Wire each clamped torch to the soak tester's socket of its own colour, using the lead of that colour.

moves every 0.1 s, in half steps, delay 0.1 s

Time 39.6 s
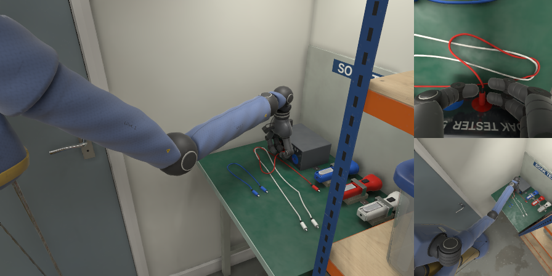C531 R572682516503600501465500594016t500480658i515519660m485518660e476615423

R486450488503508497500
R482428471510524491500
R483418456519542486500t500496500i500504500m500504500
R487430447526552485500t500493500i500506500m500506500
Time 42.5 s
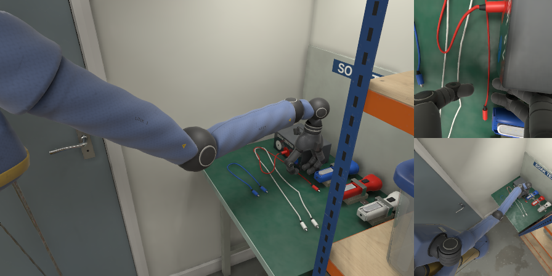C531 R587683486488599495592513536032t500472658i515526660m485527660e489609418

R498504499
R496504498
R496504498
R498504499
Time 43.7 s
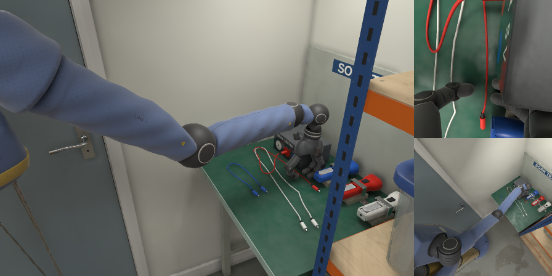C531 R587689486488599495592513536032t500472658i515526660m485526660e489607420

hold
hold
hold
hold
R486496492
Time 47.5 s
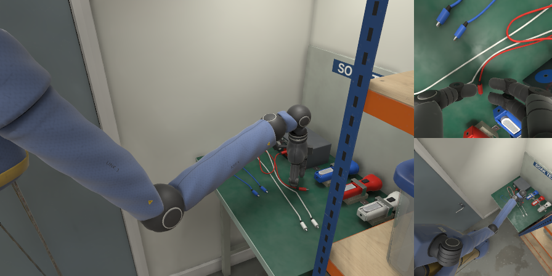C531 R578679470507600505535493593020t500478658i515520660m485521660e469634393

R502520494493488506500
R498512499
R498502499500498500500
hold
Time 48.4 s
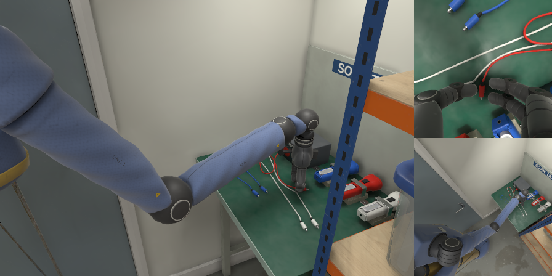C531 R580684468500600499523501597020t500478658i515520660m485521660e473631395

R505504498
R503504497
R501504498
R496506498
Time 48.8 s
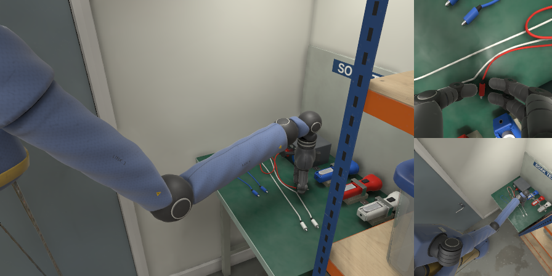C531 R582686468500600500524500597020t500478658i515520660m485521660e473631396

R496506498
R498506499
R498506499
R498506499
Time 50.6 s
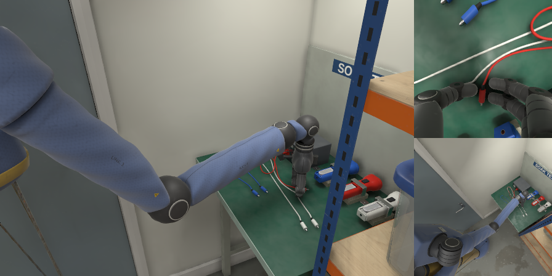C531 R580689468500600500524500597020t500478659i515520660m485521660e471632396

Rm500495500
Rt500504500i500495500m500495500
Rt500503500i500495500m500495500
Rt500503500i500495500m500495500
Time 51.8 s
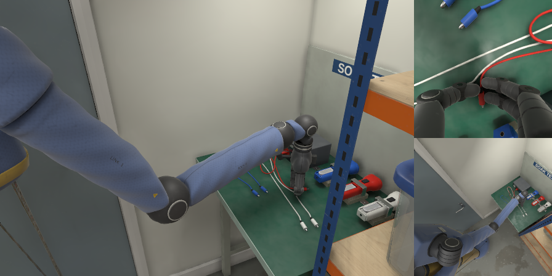C531 R579689469500600500524500597005t500483659i515506661m485513660e471632396

hold
Rm500497499
hold
hold
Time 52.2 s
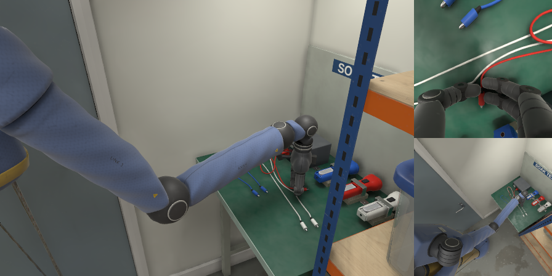C531 R579689469500600500524500597003t500485658i515507660m485512660e471632396

R498484499
R497468497501498498500
R500446494504496495500
R502432486507492488500i500497499
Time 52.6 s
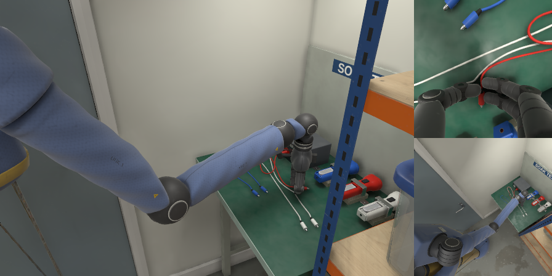C531 R579687468500600500524500597002t500485658i515507660m485512660e471632395

R506434470512482475500
R511450453517472464500m500497499
R520468435512464464500t500504498i500496498m500496499
R528484425502458473500t500505498
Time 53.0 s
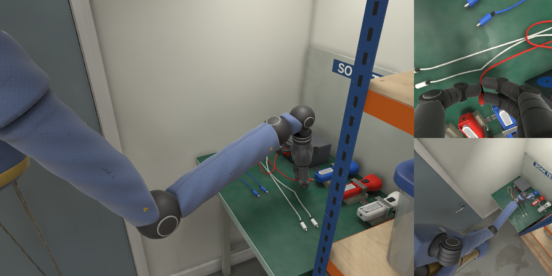C531 R581674463516598510510488599002t500485658i515507660m485512660e463639388

R532498431487458499500t500506497m500496498
R533510444476464521500i500495498m500495498
R535524460476470527500t500507496i500495497
R532538474481478525500i500494497m500494497
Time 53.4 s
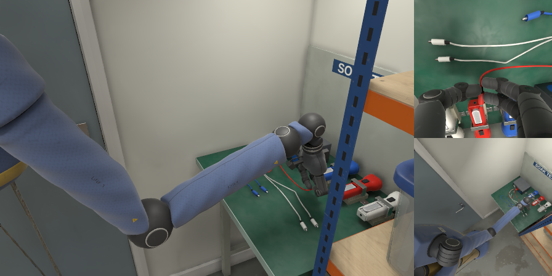C531 R588674449516598510480493598000t500486659i515506660m485511660e464639385

R520534487488488514500t500508496
R512524496i500494497
R503510499
Rt500505498i500496498m500496499
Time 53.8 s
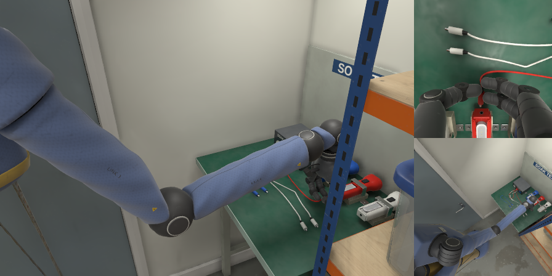C531 R594682445503600501470500595000t500487659i515505660m485511660e474633387

Rt500503498i500497498m500497499
R497496501500500500500
R499496502i500497498
R504494502501496498500
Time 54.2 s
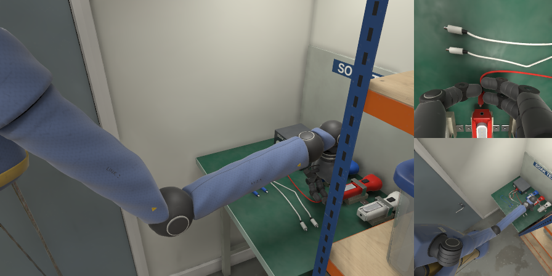C531 R594682445504600501470500595000t500486659i515506660m485511660e474633387

R506492502501490498500
R506492502501488498500
R507492503501490498500
R507496503501494498500
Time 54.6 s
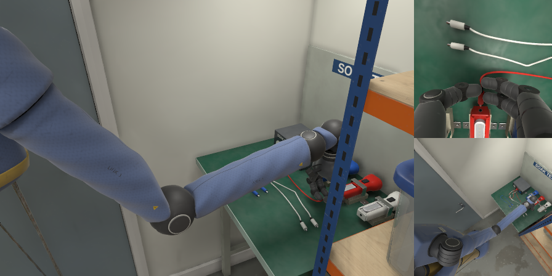C531 R595682446504600502465500594000t500486659i515506660m485511660e475632388

R507496503
R506496502
R506496502
R504496502
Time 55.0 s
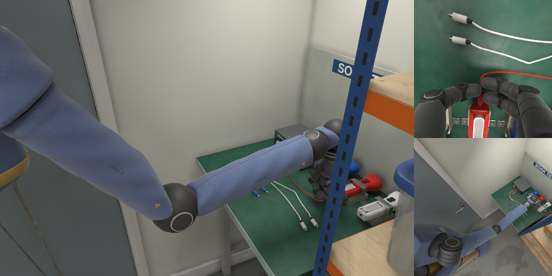C531 R597682446505600502462500593000t500486659i515506660m485511660e476631388

R506494502
R507494503
R509494504
R509494504
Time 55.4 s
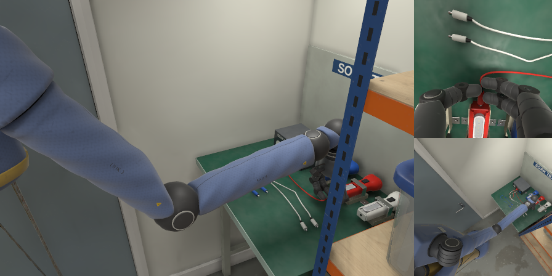C531 R598682447505600502462500593000t500486659i515506660m485511660e477631389

R511494505
R511494505
R511492505
R513492505
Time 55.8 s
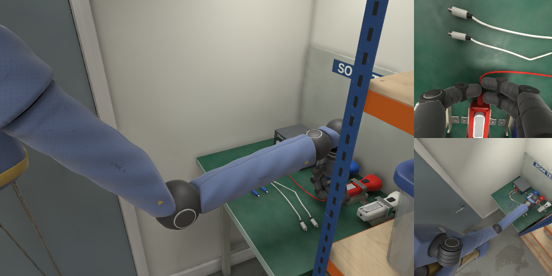C531 R599682447504600502462500593000t500486659i515506660m485510660e479630389

R515494506
R519494508
R498498499500500500500
R498494499
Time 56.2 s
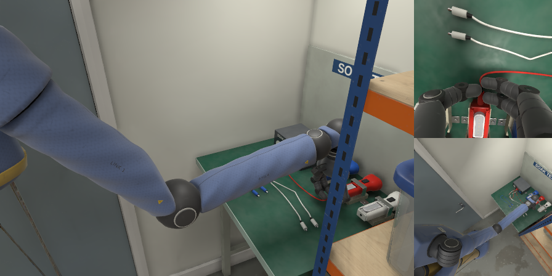C531 R599682447504600502463500593000t500486658i515505660m485510659e479629390

hold
hold
hold
hold
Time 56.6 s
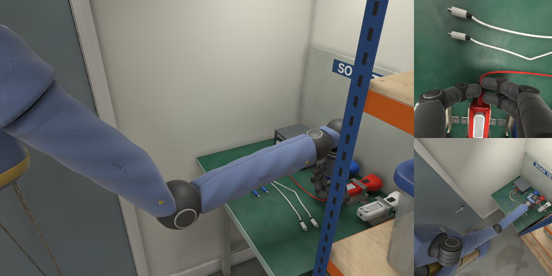C531 R599682447504600502462500593000t500486658i515505660m485510659e479630389

R496494498501500498500
R494494498
R494494498
Rt500504498i500497498m500497499
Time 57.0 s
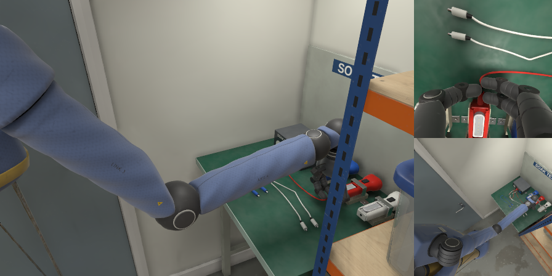C531 R599682447505600502462500593000t500486658i515505660m485510660e478630389

Rt500505498i500496498m500496499
hold
Rm500496498
Rt500502498i500500499m500499499
Rt500498499i500508499m500504499
Rt500495500i500512500m500507500
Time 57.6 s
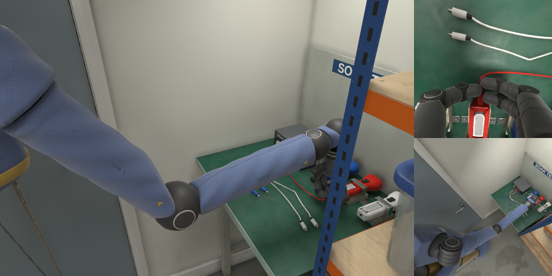C531 R599682447505600502462500593000t500486659i515506660m485511660e478630389

Rt500494500i500512500m500507500
Ri500507501
Rt500498500m500502500
hold
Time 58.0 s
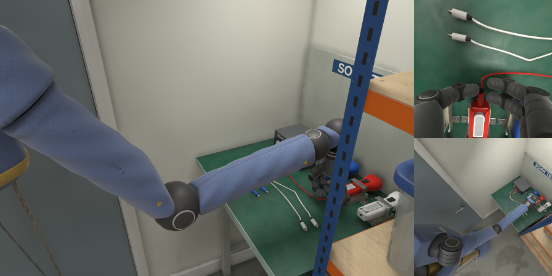C531 R599682447505600502462500593015t500481658i515517660m485518660e478631389

R496492498t500497500i500503500m500503500
R489474495501504498500
R482454491503514497500t500498500
R476446486507532492500
R471452480512550487500
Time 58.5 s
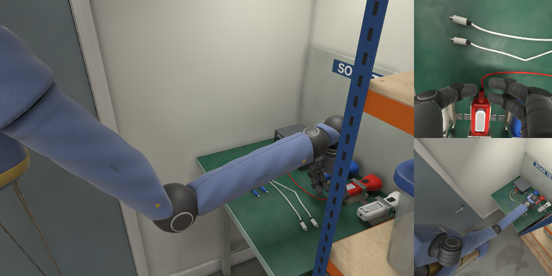C531 R597677446506600503467499594020t500478658i515520660m485520660e476632388

R471468480514558486500
R476482479518560488500
R480492481520560489500
R480496481521560491500
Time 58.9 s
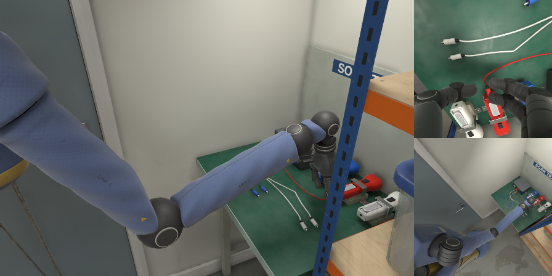C531 R592670442518598509506490599020t500478658i515520660m485521660e466639382

R480498481519562495500
R482498482517562500500
R482498482517560507500
R482502482515560510500
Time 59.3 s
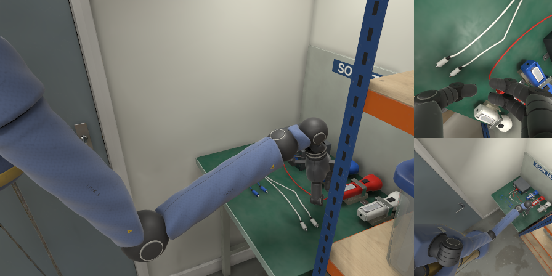C531 R589670438527595513548475584020t500478658i515520660m485521660e458643377

R483502482512560513500
R485502483508560518500
R485504483504560523500
R484508485503558525500
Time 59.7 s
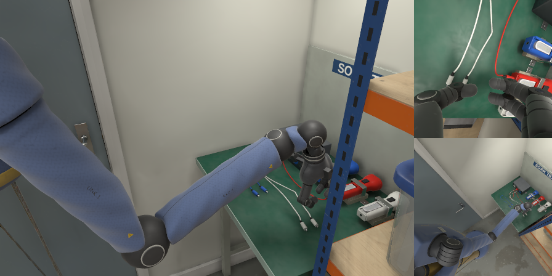C531 R586671434523597510582475552020t500478658i515520660m485521660e461643372

R484512485500558526500e559474483
R486518486497556524500
R488528487496550520500
R487538488496540516500
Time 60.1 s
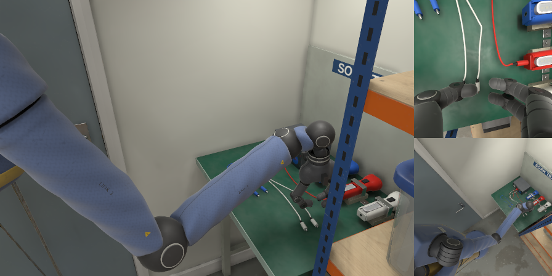C531 R582675431508600504599492511020t500478658i515520660m485521660e472638367

R490538492495526511500
R495530496498512506500
R496516498
hold
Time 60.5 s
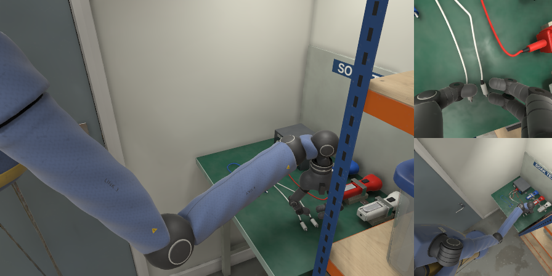C531 R581683429500600500599500490020t500478658i515520660m485521660e474637368

hold
hold
hold
R499500502
R500504504
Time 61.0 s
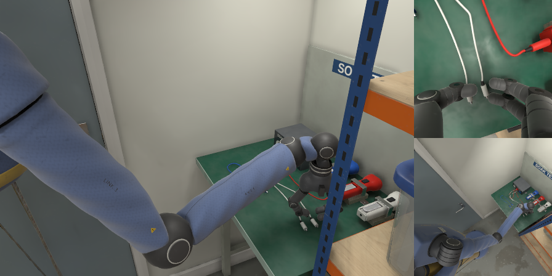C531 R581684429500600500599500490020t500478658i515520660m485521660e474637368

R502506505
R501506503
R498506499
R496506498
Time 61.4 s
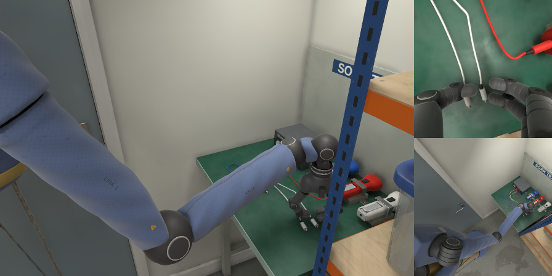C531 R582686430500600500599500490020t500478658i515520660m485521660e474637370

R498506499
R498506499
R498506499
R496506500
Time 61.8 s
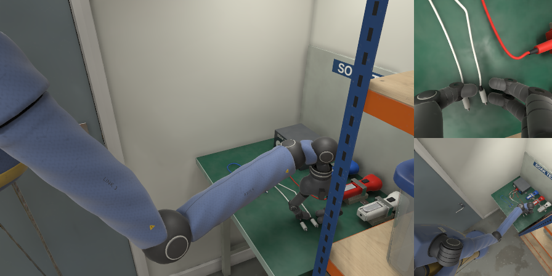C531 R582688430500600500599500490020t500478658i515520660m485521660e473637371

R496504500
R498504499
R498506499
R498496499
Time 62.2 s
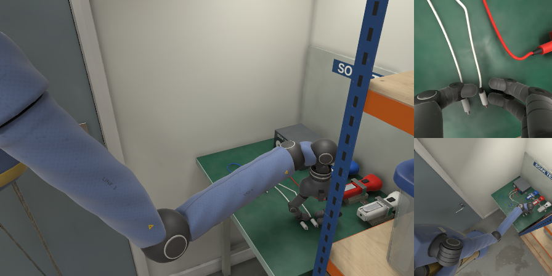C531 R582689430500600500599500490020t500478658i515520660m485520659e472637372

Rt500500501
hold
R496496498
hold
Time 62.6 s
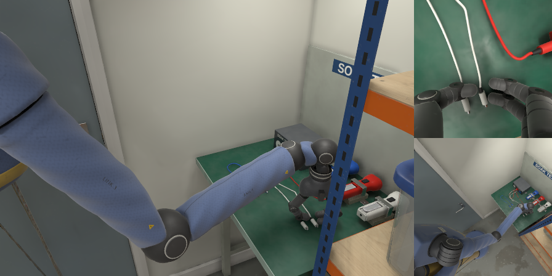C531 R582689430500600500599500490020t500478658i515520660m485521660e472637372

hold
Rt500502500i500498500m500498500
Rt500505500i500495500m500495500
R498498499
